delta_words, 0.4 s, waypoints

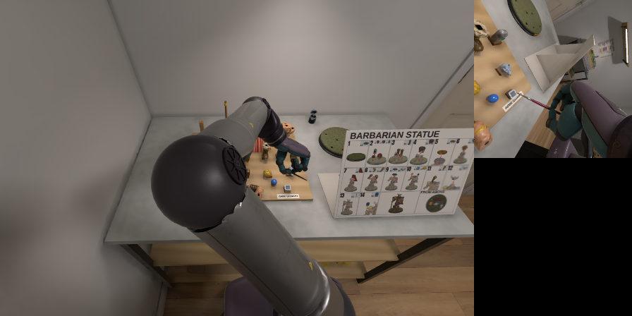R 171 517 391, 8 89 -44, 98 1 21, 0, tips 18 37 106, 20 53 108, 6 44 68, -10 41 61, -21 40 55. Base. Camera 678, 0 75 66, 100 0 0

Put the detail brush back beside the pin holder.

R left 42 down 26 away 145 tipaway 12 ccw 26 tipleft 5t500503498i500497498m500500500r500500501l500500500 B500500500
